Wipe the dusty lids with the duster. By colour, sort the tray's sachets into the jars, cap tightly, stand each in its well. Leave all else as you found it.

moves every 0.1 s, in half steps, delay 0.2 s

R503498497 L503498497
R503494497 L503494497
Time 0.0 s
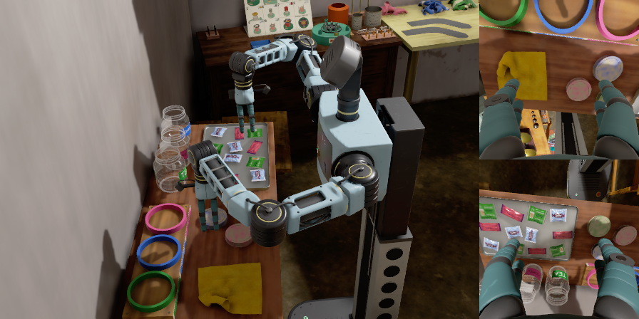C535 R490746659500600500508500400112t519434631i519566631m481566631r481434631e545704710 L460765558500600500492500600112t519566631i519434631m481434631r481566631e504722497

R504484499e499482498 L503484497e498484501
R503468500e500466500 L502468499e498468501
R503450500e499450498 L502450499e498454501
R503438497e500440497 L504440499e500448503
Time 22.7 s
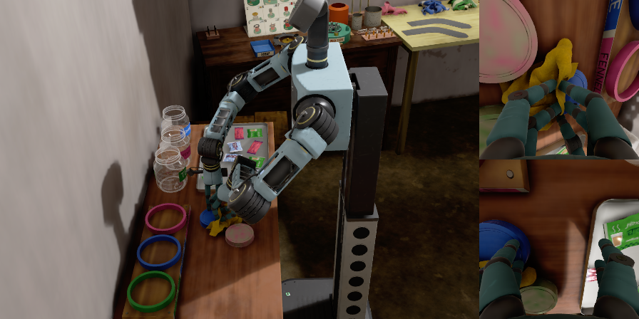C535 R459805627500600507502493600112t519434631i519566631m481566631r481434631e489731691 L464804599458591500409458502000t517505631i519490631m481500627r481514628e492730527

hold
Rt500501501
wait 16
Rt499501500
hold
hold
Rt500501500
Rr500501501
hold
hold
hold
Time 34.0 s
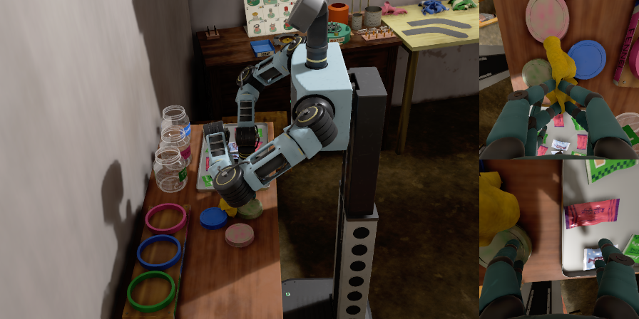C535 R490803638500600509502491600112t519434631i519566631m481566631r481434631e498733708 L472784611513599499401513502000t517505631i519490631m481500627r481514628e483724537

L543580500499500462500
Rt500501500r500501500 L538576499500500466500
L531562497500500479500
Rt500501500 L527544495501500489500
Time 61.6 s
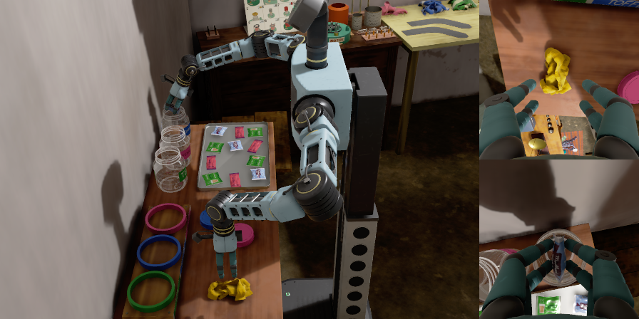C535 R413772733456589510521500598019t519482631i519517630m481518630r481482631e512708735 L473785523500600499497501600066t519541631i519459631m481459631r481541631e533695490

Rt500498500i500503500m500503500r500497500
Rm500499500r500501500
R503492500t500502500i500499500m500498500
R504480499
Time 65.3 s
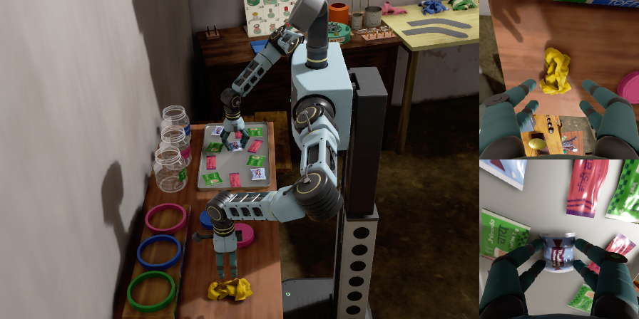C535 R477809713500600500598499518045t519469631i519530631m481530631r481470631e531708742 L473785523500600499497500600066t519541631i519459631m481459631r481541631e533695490

Rt500511500i500488500m500489500r500512500
Rm500488500
Rt500512500i500488500m500488500
Rt500512500i500487500m500487500r500513500
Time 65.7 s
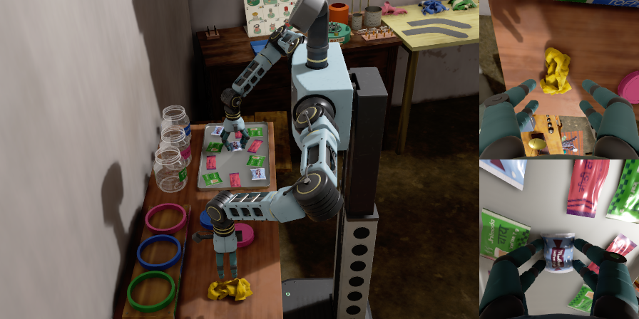C535 R476809713500600500598500518038t519474631i519527631m481527631r481472631e531708742 L473785523500600500496500600066t519541631i519459631m481459631r481541631e533695490

Rt500512500i500486500m500487500r500513500
Rt500506499i500493499m500488499r500512499
Rt500506499i500492499m500492499r500507499
Rt500503499i500494498m500495498
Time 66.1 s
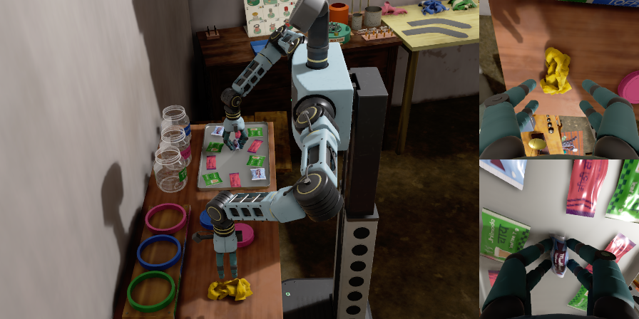C535 R477809713500600500598500518017t519485632i519518633m481518632r481482632e531708742 L473785523500600500497500600066t519541631i519459631m481459631r481541631e533695490

Rt500506498i500490497m500491497r500509497
Rt500507498i500488496m500488496r500511496
R503498500t500507497i500489496
R504488502
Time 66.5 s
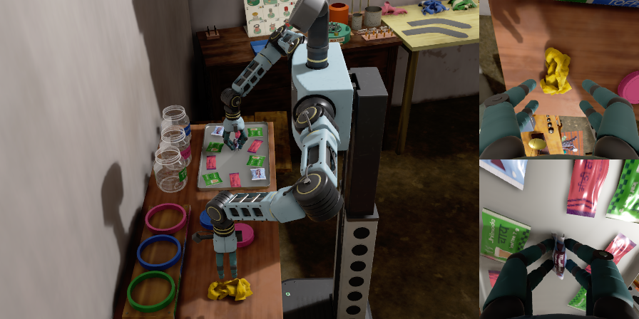C535 R476809713500600500598500518011t519487631i519514632m481515632r481484632e531708742 L473785523500600500497500600066t519541631i519459631m481459631r481541631e533696490

R497470503t500506498i500492497
R487450506504500502500
R467434510507500502500
R443426517513500502500e484486500
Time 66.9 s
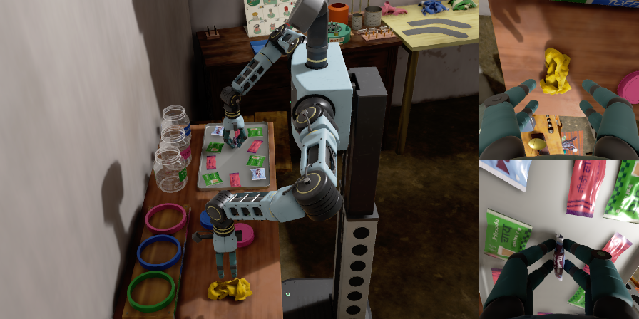C535 R476806714500600501598500518006t519489631i519511630m481511631r481487631e531707742 L473785523500600499497501600066t519541631i519459631m481459631r481541631e533695490

R423424524518500503500r500508497e466494495
R408424528521500503500e457504490
R404424529522500505500
R403422531522500505500
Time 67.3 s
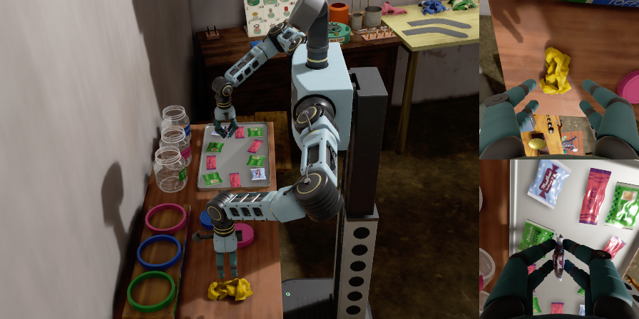C535 R466794717499600508598500518006t519489631i519511630m481511631r481487631e530705742 L473785523500600499496501600066t519541631i519459631m481459631r481541631e533695490

R403422531522500505500
R403422531522500505500
R403424531522500505500
R403426531524500503500
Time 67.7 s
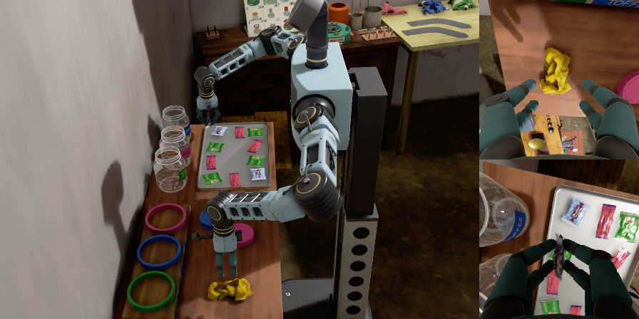C535 R448781723496598521598500518006t519489631i519511630m481511631r481487631e521707739 L473785523500600499497501600066t519541631i519459631m481459631r481541631e533695490

R400432531525500505500
R395444532524500506500
R398462532522500505500
R407486530520500504500
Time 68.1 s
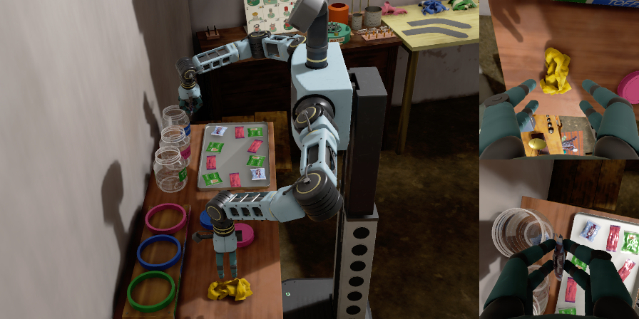C535 R431768728495594534598499518006t519489631i519511630m481511631r481487631e508707733 L473785523500600499497501600066t519541631i519459631m481459631r481541631e533695490

R429510524517498504500
R455530515
R478538508507498505500
R494536505
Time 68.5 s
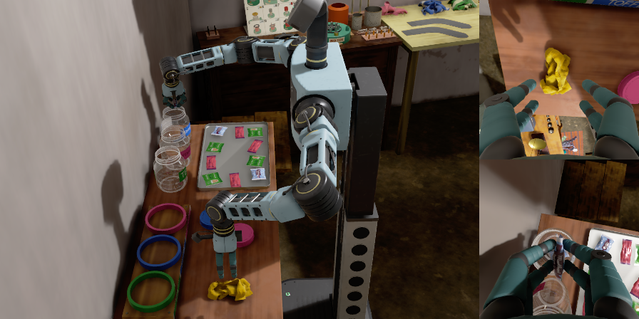C535 R415766733493590543598499517006t519489631i519511630m481511631r481487631e496708723 L473785523500600499497501600066t519541631i519459631m481459631r481541631e533695490

R503526503
hold
hold
hold
